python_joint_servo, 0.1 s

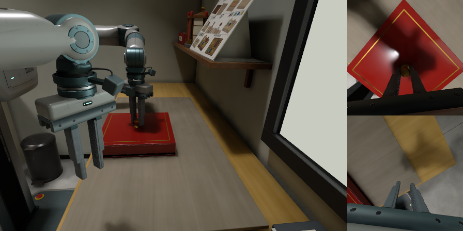R joints 100 76 -97 120 -86 92 -96, 470 -441 969, 0 0 -100, -64 -76 0, 31. L joints 92 10 -101 98 -89 80 -40, 549 -47 888, 0 1 -100, 79 -61 -1, 27. Torso joints 682. Base. Camera 598 -800 1247, 12 91 -40, 99 -12 4
right.servo_j([1.752, 1.332, -1.686, 2.101, -1.505, 1.604, -1.674])
right.gripper.move(0.031)
left.servo_j([1.612, 0.173, -1.755, 1.702, -1.553, 1.398, -0.702])
left.gripper.move(0.027)
torso.move(0.682)
base.move(0.000, 0.000, 0.000)

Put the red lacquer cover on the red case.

left.servo_j([1.604, 0.172, -1.760, 1.701, -1.563, 1.392, -0.701])
left.gripper.move(0.018)
